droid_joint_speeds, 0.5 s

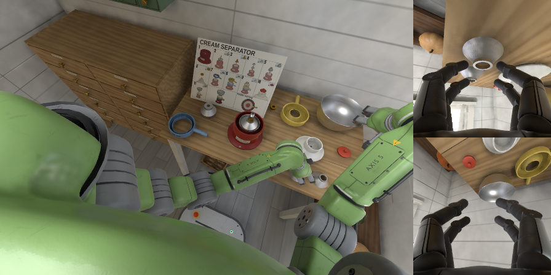R joints 15 -14 74 77 134 119 55, 577 -355 280, 59 -25 -76, 39 92 0, 47, tips 18 -31 146, 18 31 146, -18 31 147, -18 -31 147. L joints -47 10 21 74 34 -80 -84, 457 -271 41, 28 -55 -79, 89 45 0, 47, tips 18 32 147, 18 -31 147, -18 -31 147, -18 31 147. Torso joints 665. Base. Camera 93 24 734, 44 19 -88, 40 -92 0

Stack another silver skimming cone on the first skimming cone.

[0.00, 0.00, 0.00, 0.00, 0.00, 0.00, 0.00, 0.63, 0.000, 0.000, 0.000, 0.000, 0.000, 0.000, 0.000, 0.000, 0.000, 0.000, 0.000, 0.000, 0.00, 0.01, 0.00, -0.01, 0.00, 0.00, 0.00, 0.80, 0.000, -0.019, 0.000, 0.000, 0.018, 0.000, 0.000, 0.017, 0.000, 0.000, -0.017, 0.000, 0.000, 0.000, 0.000, 0.000]
